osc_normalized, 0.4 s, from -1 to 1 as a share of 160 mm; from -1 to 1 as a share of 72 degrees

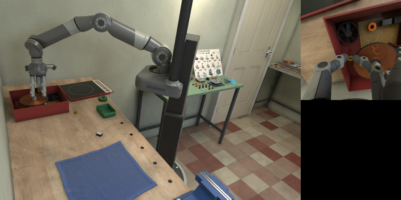R 725 275 966, 0 0 -100, -58 82 0, 11, tips 0 -20 177, 30 126 155, 0 14 175, -30 123 158. Base. Camera -202 1317 1615, 19 -87 -46, -96 -27 12

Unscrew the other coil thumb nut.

[0.001, 0.002, 0.000, -0.002, 0.004, 0.605, 1.00, 0.000, 0.000, 0.000, 0.000, 0.000, 0.000, 0.000, 0.000, 0.000, 0.000, 0.000, 0.000, 0.000, 0.000, 0.000]
